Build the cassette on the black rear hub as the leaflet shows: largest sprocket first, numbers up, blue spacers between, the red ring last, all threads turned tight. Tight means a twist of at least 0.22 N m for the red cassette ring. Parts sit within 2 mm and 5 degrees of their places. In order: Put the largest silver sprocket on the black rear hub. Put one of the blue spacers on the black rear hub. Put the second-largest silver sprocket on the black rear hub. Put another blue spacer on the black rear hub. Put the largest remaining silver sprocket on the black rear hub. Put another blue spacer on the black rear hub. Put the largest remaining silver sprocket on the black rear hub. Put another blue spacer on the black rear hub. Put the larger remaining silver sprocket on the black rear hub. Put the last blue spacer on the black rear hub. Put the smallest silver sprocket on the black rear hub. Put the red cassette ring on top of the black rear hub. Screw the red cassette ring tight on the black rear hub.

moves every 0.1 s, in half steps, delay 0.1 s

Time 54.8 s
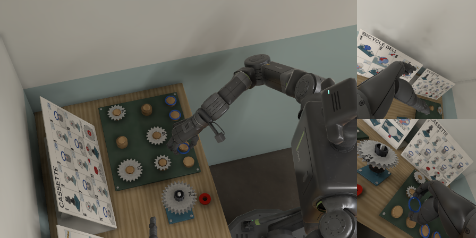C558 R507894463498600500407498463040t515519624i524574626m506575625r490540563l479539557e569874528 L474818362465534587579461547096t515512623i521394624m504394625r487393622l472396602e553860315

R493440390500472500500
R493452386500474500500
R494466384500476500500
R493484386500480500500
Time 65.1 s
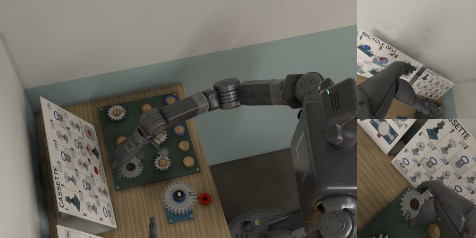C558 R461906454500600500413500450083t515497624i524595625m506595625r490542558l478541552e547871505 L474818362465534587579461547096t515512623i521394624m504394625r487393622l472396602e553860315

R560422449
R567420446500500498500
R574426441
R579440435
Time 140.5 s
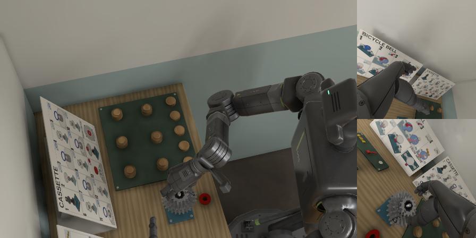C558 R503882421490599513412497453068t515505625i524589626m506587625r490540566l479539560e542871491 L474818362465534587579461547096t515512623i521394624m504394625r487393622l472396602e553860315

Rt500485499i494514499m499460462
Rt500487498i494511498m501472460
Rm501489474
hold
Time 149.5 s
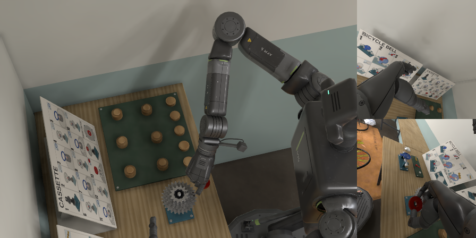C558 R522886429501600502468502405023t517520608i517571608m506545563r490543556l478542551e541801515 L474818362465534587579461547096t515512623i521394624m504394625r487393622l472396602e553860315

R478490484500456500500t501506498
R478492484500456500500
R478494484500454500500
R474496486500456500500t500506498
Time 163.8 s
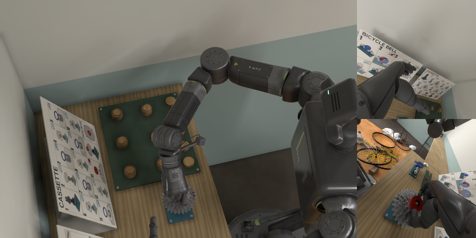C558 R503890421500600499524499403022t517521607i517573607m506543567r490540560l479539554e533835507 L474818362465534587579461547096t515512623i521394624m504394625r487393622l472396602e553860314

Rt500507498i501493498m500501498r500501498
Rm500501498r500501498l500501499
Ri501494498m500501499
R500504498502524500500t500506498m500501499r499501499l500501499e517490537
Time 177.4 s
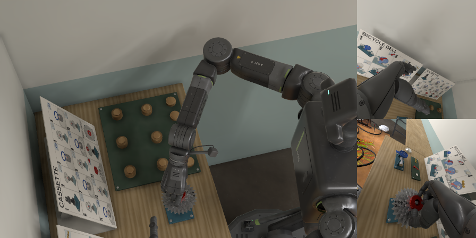C558 R503891421500600500474500404022t516522606i517573607m506544571r490540563l479539557e535829512 L474818362465534587579461547096t515512623i521394624m504394625r487393622l472396602e553860314

R505504497500580500500t501513496i502486495m500500497l501501498
R505504497500586500500t502511497i502488496m500500497r500500497l500500498
R503502496498592500500t502509497i502489496m500500497l500500498
R503504496498602500500i502490497m500500497r500501497l500500498e491528478
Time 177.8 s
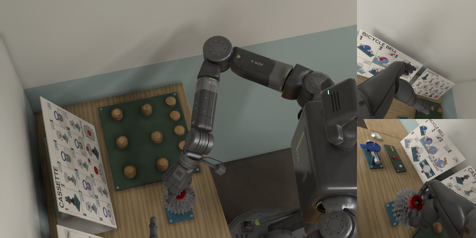C558 R503891421500600500424500435022t516522606i517573607m506544566r490540559l479540554e534827510 L474818362465534587579461547096t515512623i521394624m504394625r487393622l472396602e553860314

R503504496500616500500t501508498i501491497m500500497l500501498
R503502496500626500500t501507498m500501498r500501498l500501498e474524429
R501502496502628500500t501506499i501493498
R501502496502604500500t500503499i501497499l500499500
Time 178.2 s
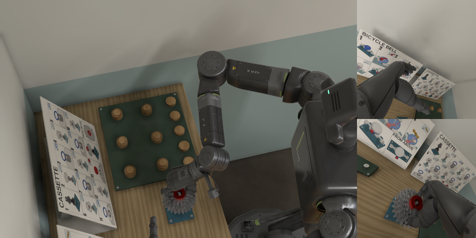C558 R503891421500600499400500507022t516521606i517573607m506544564r490541557l478541551e528832495 L474818362465534587579461547096t515512623i521394624m504394625r487393622l472396602e553860314

R503502496502564500500t500501500i500501500m500499501r500500501l500499501
R502502498502496500500t500499500i500502500
R500504498502432500500t501498500i500502500e521480590
R500502500502386500500t500497500i500502500
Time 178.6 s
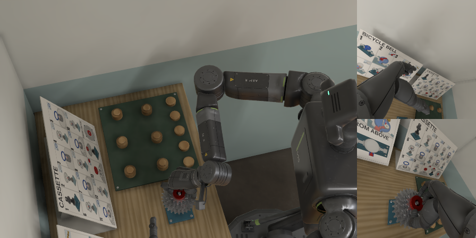C558 R503891421500600500401500516024t516520606i517575607m506543564r490541558l478540552e528834492 L474818362465534588579461547096t515512623i521394624m504394625r487393622l472396602e553860314

R502500500500372500500e544466634
R504502499500376500500
R503500496500386500500t500499500m500500503r500500502l501500502e540460593
R501500494500398500500m500500505r500499504l500500503
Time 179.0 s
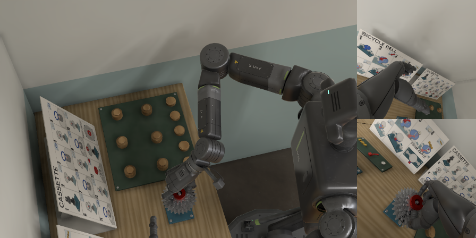C558 R504891422500600501419500441027t516518606i517577607m506543565r490541558l478540553e533827509 L474818363465534587579461547096t515512623i521394624m504394625r487393622l472396602e553860314

R501498496500410500500m500500505r500499504e524460544
R501500496498420500500l500500502
R500500498498426500500m500500503r500500502
R498502498498428500500m500500503r500500502l500500502
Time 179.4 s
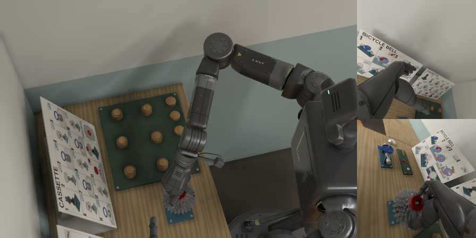C558 R503891421500600501456500410028t516517606i517577607m506543570r490540562l478540556e535822512 L474818362465534588579461547096t515512623i521394624m504394625r487393622l472396602e553860314

R501500496500424500500m500500503r500500502e508560513
R503500496500422500500m500500502r500500502l500500502e505580505
R505502497500428500500t501505500i500495500m500500502r500500502l501499502
R505502497498446500500t500505499i500495499m500501500r500500501
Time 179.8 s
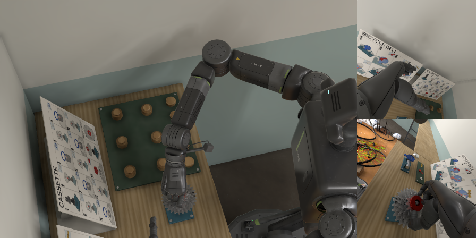C558 R503891421500600500508500400026t516518607i517576607m506543574r490540565l478540558e534832509 L474818362465534587579461547096t515512623i521394624m504394625r487393622l472396602e553860314

R503502496500482500500t500501500i500499500m500500501r500500501l501499501
R502502498500532500500t500500499i501497500e518488539
R502502500502570502500t500508498i501491497m500500498r500501498l500500498
R502502500500584502500t501515496i502485494m500500497r500500497
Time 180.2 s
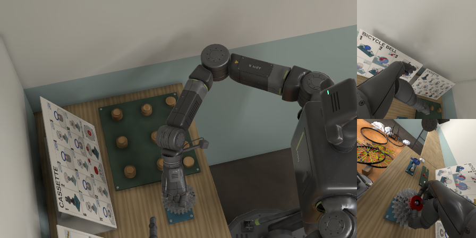C558 R503891421500600500498500400023t516521606i517573607m506543574r490540566l479539559e534830510 L474818362465534588579461547096t515512623i521394624m504394625r487393622l472396602e553860314

R502502498500580500500t501515496i502484493m500500497l501500497e519456537
R502502498500576500500i503484494m500500497r500500497l501501497
R503502496500576500500t501511497i502486495m500500497r500500497
R503502496500582500500t501510498i502488496m500500497r500500497l500500498
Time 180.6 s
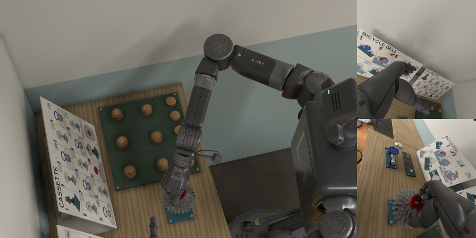C558 R503891421500600501450501413022t516522606i517573608m506544570r490540561l479540555e535824512 L474818362465534587579461547096t515512623i521394624m504394625r487393622l472396602e553860314

R503502496498586500500t501508498i501489496m500500497r500500497l500500498e503516507
R502502498498594500500t501507499i502491497m500500497l500500498
R503502496500608500500t500506499i501492497m500500497r500501497l500501498
R503502496500622500500t500505499m500500497l500501498e478530446
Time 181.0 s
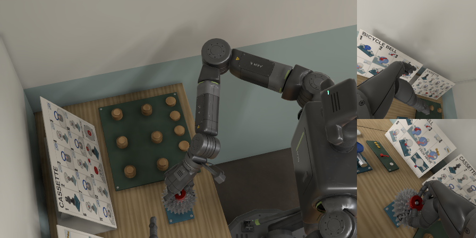C558 R503891421501600500410500457022t517522606i517573608m506544566r491540558l479540553e532827506 L474818362465534587579461547096t515512623i521394624m504394625r487393622l472396602e553860314

R501502496500630502500
R500502498500618502500t501503500i501496499e481524428
R502502498502584500500t500501500i500499500m500500501r500500501l500500501
R502502498502532500500t500499500i500501500
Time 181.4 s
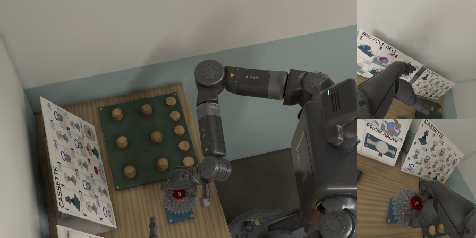C558 R503891421500600499404500529023t516521607i517573608m506544564r491541557l479541552e527832489 L474818362465534588579461547096t515512623i521394624m504394625r487393622l472396602e553860314

R502502498502460500500i500502500
R502502498500406500500t500498500i500502500m500500501e527476611
R502502500500376500500t499498500i500502500
R502500498500374500500t498498500i500502500e545472626
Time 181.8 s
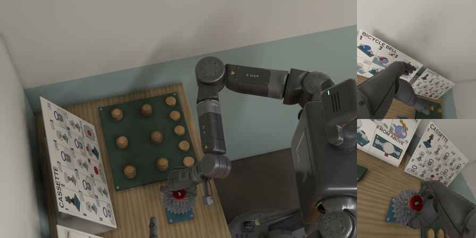C558 R503891421500600500401500486026t516519607i517576608m506544565r491541558l478541552e530829500 L474818363465534588579461547096t515512623i521394624m504394625r487393622l472396602e553860314

R503500496500382500500t500499500m500500502r500499502l500499501e543464604
R503500494500390500500e537456578
R501500494498404500500
R501500496498416500500l501500501
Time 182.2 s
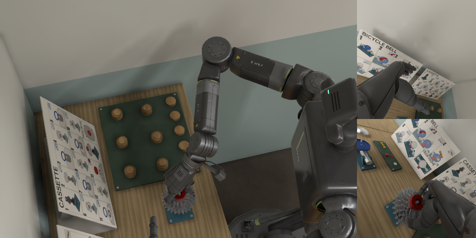C558 R504891421500600501435501424028t516518607i517577608m506544567r491540560l478540553e534822510 L474818362465534588579461547096t515512623i521394624m504394625r487393622l472396602e554859314

R498500498498426500500m500500502r500500502l501500502
R500500498498428502500m500500503
R501500496498428502500m500500503e511538522
R503500494500426500500m500500503r500500502l500499502e509572518
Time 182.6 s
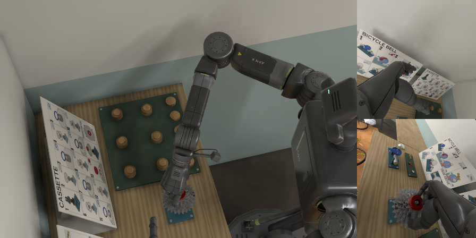C558 R503891421500600500471500404028t516518607i517577608m506543570r491540562l479540555e534820511 L474818362465534587579461547096t515512623i521394624m504394625r487393622l472396602e554860314

R503500494500424500500t500501500i499498500m500500504r499500504l500499504e507590507
R505500497500434500500t501504500i500495500
R502502498498450500500t500501500i500499500
R502502498500472500500t501507499i501494498m500500499r500501499l500501500
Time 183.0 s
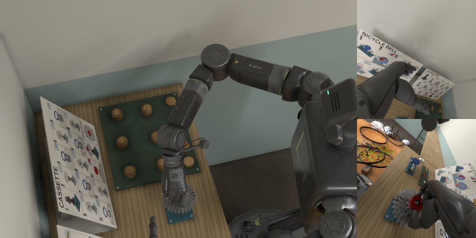C558 R503891421500600500519500402024t516520607i516575608m506543574r490540565l479539559e533834508 L474818362465534587579461547096t515512623i521394624m504394625r487393622l472396602e553860314

Rt501513496i502488495m500500497r500500497l500500498
Rt502517494i503484493r500500497l501500497
Rt501516495i502485494m500500497r500500497l501501497
Rm500500497r500500497l501501498
